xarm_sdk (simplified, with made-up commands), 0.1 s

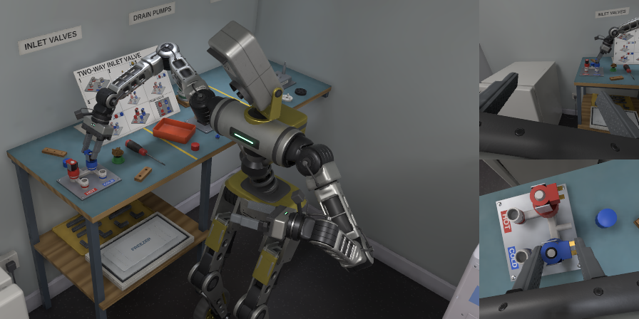R 323 -517 83, 44 0 -90, -1 -100 0, 43. L 388 229 304, 28 -96 -7, -91 -25 -34, 110. Base. Camera 1215 811 1154, -66 -49 -57, -64 76 8
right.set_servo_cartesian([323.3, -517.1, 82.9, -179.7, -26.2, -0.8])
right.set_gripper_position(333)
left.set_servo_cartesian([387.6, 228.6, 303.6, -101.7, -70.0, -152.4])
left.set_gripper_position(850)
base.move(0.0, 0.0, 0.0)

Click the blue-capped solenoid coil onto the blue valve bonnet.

right.set_servo_cartesian([323.3, -517.1, 72.9, -179.7, -26.1, -0.9])
right.set_gripper_position(234)
left.set_servo_cartesian([387.7, 228.5, 303.6, -101.7, -70.0, -152.4])
base.move(-0.3, 0.0, 0.0)
